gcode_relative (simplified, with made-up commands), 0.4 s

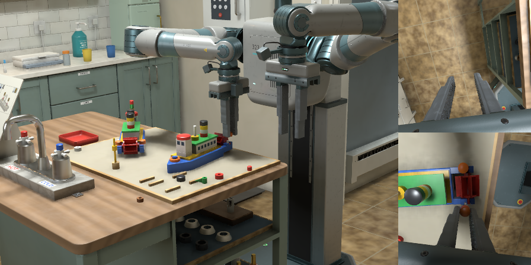R 416 91 87, 0 0 -100, -100 4 0, 20. L 624 500 210, 0 0 -100, -4 -100 0, 40. Base. Camera 1737 1392 611, -65 -71 -27, -73 68 -3

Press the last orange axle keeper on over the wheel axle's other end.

T1 G91 G1 X-0.3 Y-2.8 Z-6.2 A0.0 B0.0 C0.0 S0.0
